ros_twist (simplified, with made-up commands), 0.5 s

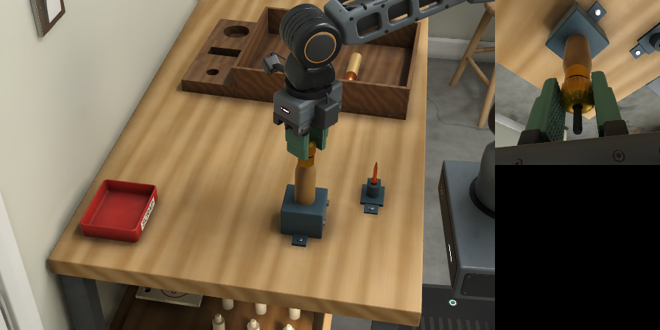R 448 181 170, 0 0 -100, -65 -76 0, 29. Base. Camera 418 1068 835, 11 -77 -62, -99 -12 -2

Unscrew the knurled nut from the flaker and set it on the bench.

twist: {linear: {x: 0.001, y: 0.002, z: -0.001}, angular: {x: 0.02, y: 0.00, z: 1.66}}
gripper: {position: 0.044}
cmd_vel: {linear: {x: 0.000, y: 0.000}, angular: {z: 0.000}}
